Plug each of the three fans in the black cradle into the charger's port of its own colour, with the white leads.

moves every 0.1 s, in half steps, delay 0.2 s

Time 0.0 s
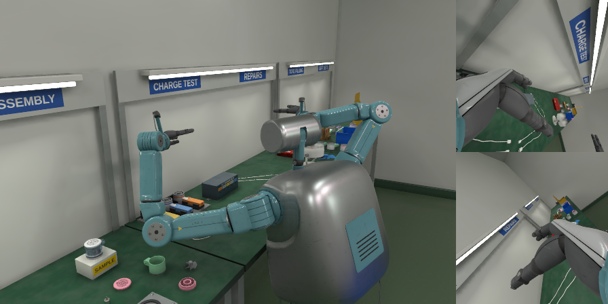C515 R561554639422496563563500578096t515488623i521606624m504606625e651555600 L455566568573498568561458433096t515512623i521394624m504394625e445625491

hold
R500496500 L500496500
R502490499e502488492 L502488499e503488495
R503480497e504474484 L503480497e506476491
R503468495e505462481 L503468495e509466488
R503462497e504454482 L500462498e511458490
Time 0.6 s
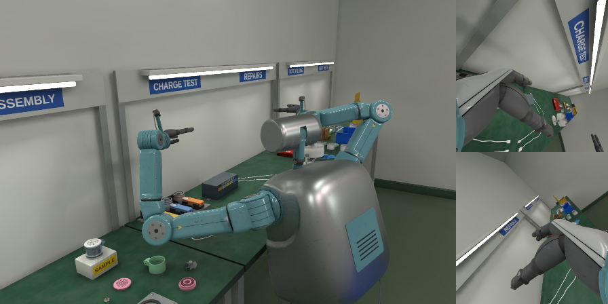C515 R561551638422496563563500578096t515488623i521606624m504606625e651552599 L456563567573498568561458433096t515512623i521394624m504394625e445622490

R502456499500500500500e504448482 L500454500502500500500e512450493
R502446499e503446480 L502446499e512446495
R500444500e502446482 L502446499e511444496
R500454500e501448486 L500454500e511448496
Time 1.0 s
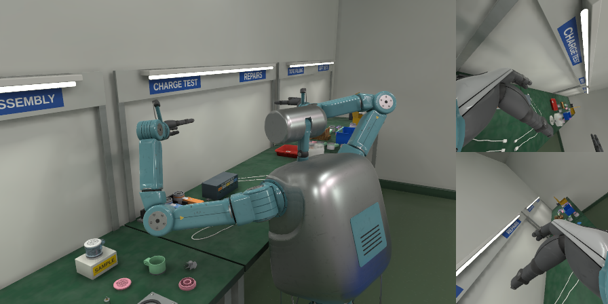C515 R562541638422495563563500578096t515488623i521606624m504606625e652542595 L456553567573497568561459432096t515512623i521394624m504394625e448612488

R500458500502500500500e501448488 L500458500e512452495
R500458500e501448488 L500458500e512454495
R500458500e501448488 L500458500e511452496
R500458500e501450488 L500458500e511452496
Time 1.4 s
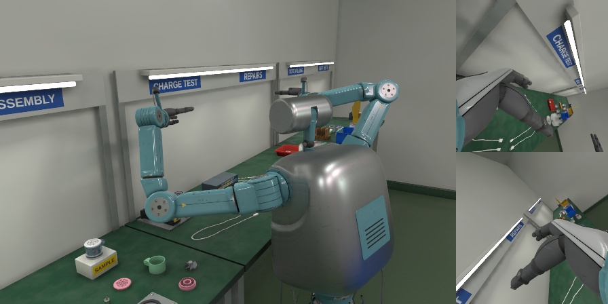C515 R562531638422495563563500578096t515488623i521606624m504606625e652531592 L456543566573497568561459432096t515512623i521394624m504394625e450601488

R500458500e500452490 L500458500e511454496
R500456500e500452490 L500458502e511452498
R500460500e500452492 L500460502e511454496
R500458500e498450489 L500458500e511452496
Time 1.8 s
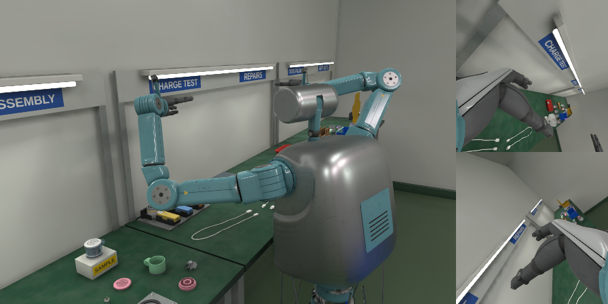C515 R562522638422495563563500578096t515488623i521606624m504606625e652520589 L456534567573497568561459432096t515512623i521394624m504394625e452591487

R500460500e498450491 L500458500e511454496
R500458500e498450491 L498458500e511452498
R500458502e497452493 L498458501e511452498
R498458501e497452493 L500458502e511452498
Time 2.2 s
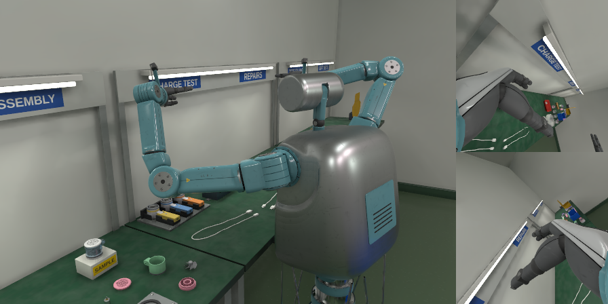C515 R562513638422495563563500578096t515488623i521606624m504606625e652509587 L456525567573497568561459432096t515512623i521394624m504394625e455581486

R498458501498500500500e497452493 L500458500e509454498
R500456500e500452492 L500458500e508454500
R500458500e499454494 L498460501e508454500
R500462502e497454495 L500462502e508456500
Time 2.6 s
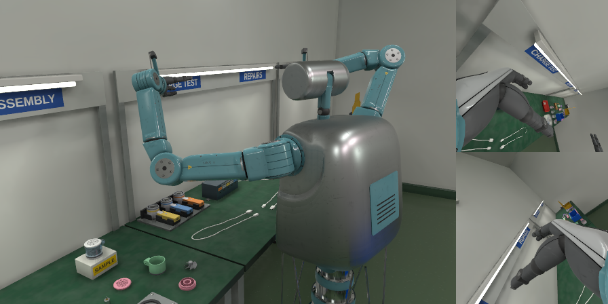C515 R561504638422495563563500578096t515488623i521606624m504606625e652499586 L456516567573497568561459432096t515512623i521394624m504394625e457571486

R500462502e497454495 L500460502e508456500
R498460501e497454495 L498460501e508454500
R498460501e497454495 L498462501498500500500e508456500
R498466501e497456497 L498466501e508460500
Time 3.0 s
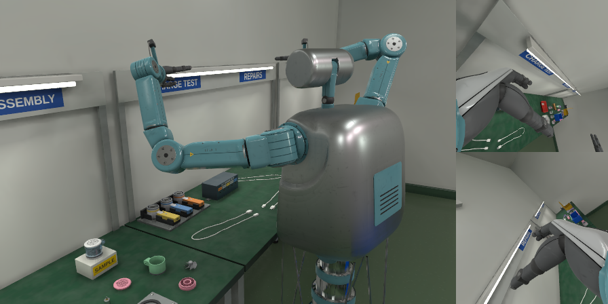C515 R561496638423495563563500578096t515488623i521606624m504606625e651489585 L456508567573497568561459432096t515512623i521394624m504394625e459562486

R500474502e496458499 L500474502e509468498
R500484502e498472500 L500484500
L498494500
L498500501
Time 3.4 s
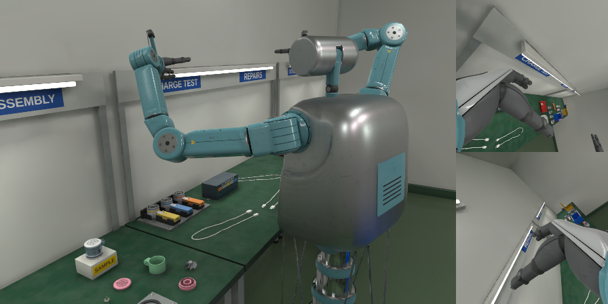C515 R561490639422495563563500578096t515488623i521606624m504606625e650481584 L456502567573498568561458433096t515512623i521394624m504394625e460555486

hold
R500498500
hold
hold
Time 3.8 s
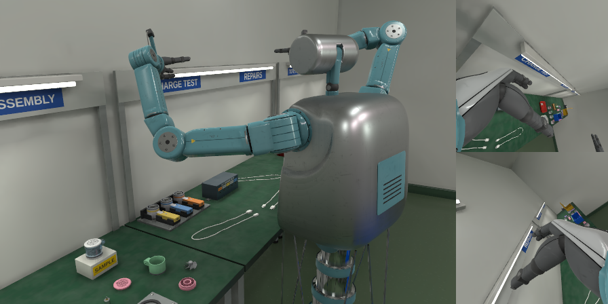C515 R561490639422496563563500578096t515488623i521606624m504606625e650481584 L455502568573498568561458433096t515512623i521394624m504394625e460555486

hold
Li498500500m500512501
Li496500500m500543488
Li495500500m501558464
Lm502543455
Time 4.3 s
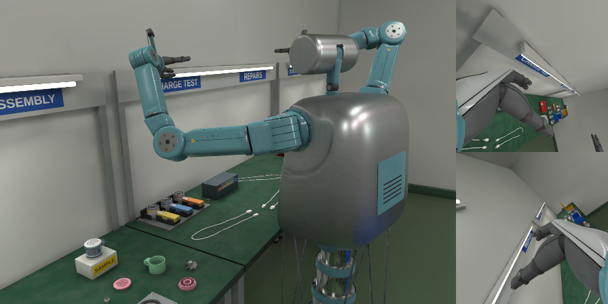C515 R561490639422495563563500578096t515488623i521606624m504606625e650481585 L455502568573498568561458433094t515512623i519395624m504412624e460555486

Li498500500m502519466
hold
Lm500502493
Lm500500495
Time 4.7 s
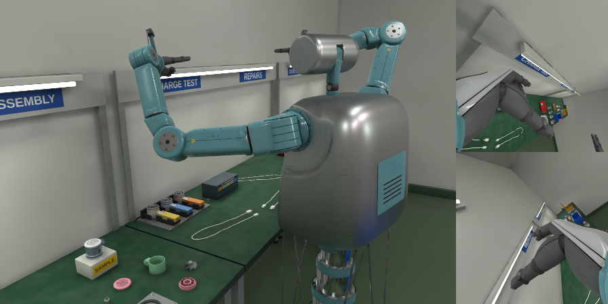C515 R561490639422496563563500578096t515488623i521606624m504606625e650481585 L455502568573498568561458433072t515512623i516395624m506456579e460555486

L501506496500500502500t500496501i500504501m500500497
L500518490499500506500t500489503i500510503m500500498
L501538480496502509500t500499500i500501500m500500499
L502560467494504515500t500497500i500503500m500500501
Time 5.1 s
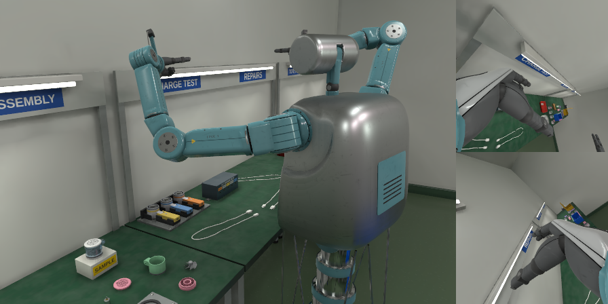C515 R561490639422496563563500578096t515488623i521606624m504606625e650481584 L455504567573499568562459433065t515508624i516399625m506456574e460556485

L501578459492506519500t500497500i500502500m500500501
L500588455491506522500t500495500
L501590453491508522500t500492500i500503499
L503592451491508522500t500491497i499503498
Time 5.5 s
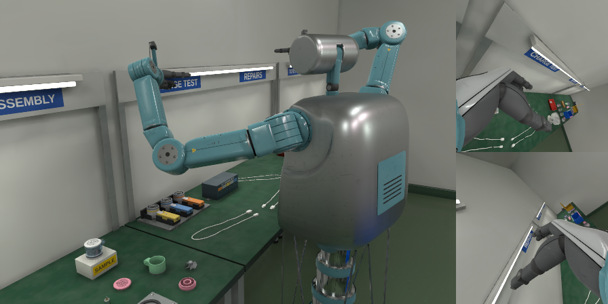C515 R561490639422496563563500578096t515488623i521606624m504606625e650481585 L456520559574512566565464433057t515503625i516406627m506456575e461564475

L503592451491506522500t500494498
L503592453491506522500t500496495i500506491
L503590453491508522500t500493489i501511483
L503592453490508524500t501488489i501511490m500500499e531536448
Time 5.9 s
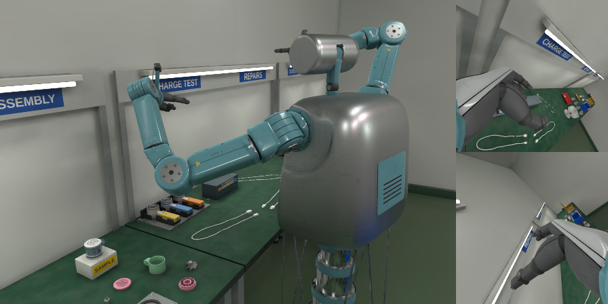C515 R561490639422496563563500578096t515488623i521606624m504606625e650481585 L456540548574529561567470432045t516494622i515412624m506456575e465573461

L503592453490508524500t500486497i501510499m500500497e534538451
L503592451491506522500t500499495i500500496m500500499e536536451
L503592451491506522500t500498493i500504493m500500501e540536454
L503592453491506522500t501495493i500504494
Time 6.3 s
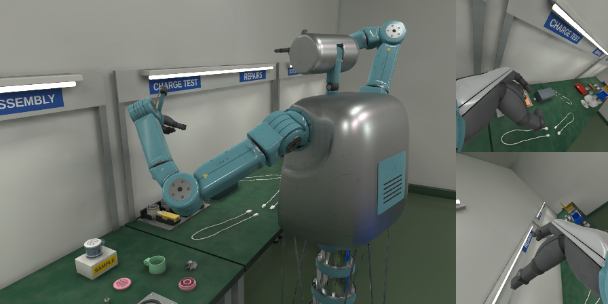C515 R561490639422496563563500578096t515488623i521606624m504606625e650481585 L457560538570545555569478431026t516482613i516425614m506456573e472581450

L505592454489508522500t501492496i501508498
R500500500 L505592454489508522500t501496499i501505500
L504590456491506522500i500504500
L503588460491506522500i500502500
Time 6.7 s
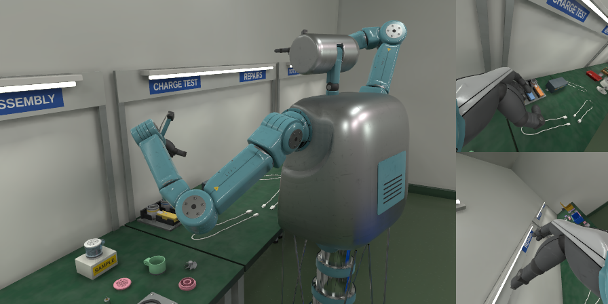C515 R561490639422495563563500578096t515488623i521606624m504606625e650481585 L457580528564560548568484429018t517476606i517431608m506456574e482589441

L503584462491506520500t500498500
L502580464492506519500i500502499
L504580464492504519500t500495498i501507497m500500497
L504580466491504520500t500499500i500500501m500500499
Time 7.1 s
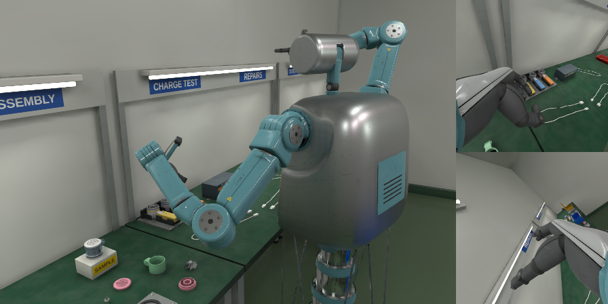C515 R561490639422495563563500578096t515488623i521606624m504606625e650481585 L457599519556571542567490427015t517475606i517433608m506456574e493595436

L504580466491506520500t500499500i500498501m500500501
L502578466493506519500
L504578466493506519500m500500501
L503574468492504519500
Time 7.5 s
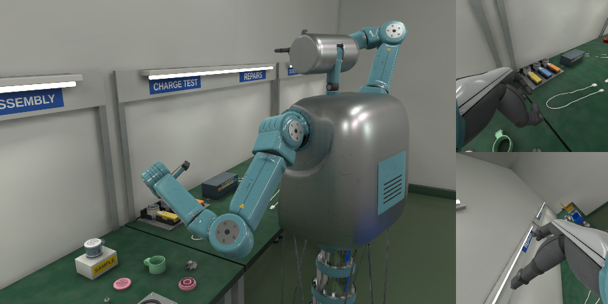C515 R561490639422495563563500578096t515488623i521606624m504606625e650481584 L458616511546581536566496425013t517473606i518433608m506457574e503600432

L503564472492504515500
L503546480495502511500
L503528488
L501512494499500504500
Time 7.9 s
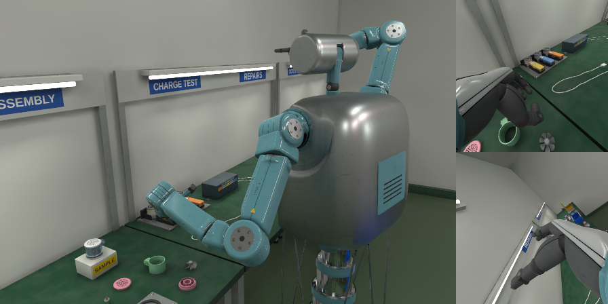C515 R561490639422495563563500578096t515488623i521606624m504606625e650481584 L458630505538587531564500423013t517473606i518433608m506457574e511602429

hold
hold
hold
B501496500
B504487500
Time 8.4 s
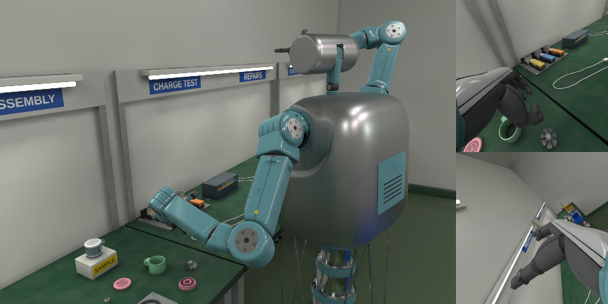C515 R561490639422495563563500578096t515488623i521606624m504606625e650481584 L458632505536588531564501423013t517473606i518433608m506457574e512602429

B506477499
R504502507498500500500 B509468499
B511461499
B513454499
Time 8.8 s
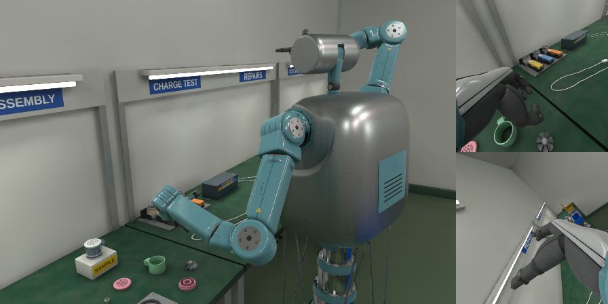C515 R565490645423496563563500577096t515488623i521606624m504606625e655481592 L462632511536588531564501423013t517473606i518433608m506457574e517602437

B515447498
R503502505 B517442498
B518439498
B518437498
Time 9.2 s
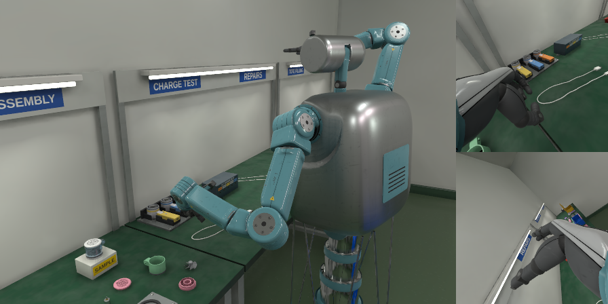C515 R577490664423496564564500577096t515488623i521606624m504606625e668481612 L474632531537588531563501423013t517473606i518433608m506457574e529602458

B518436498
L500500500 B517438498
B517440498
B516444499
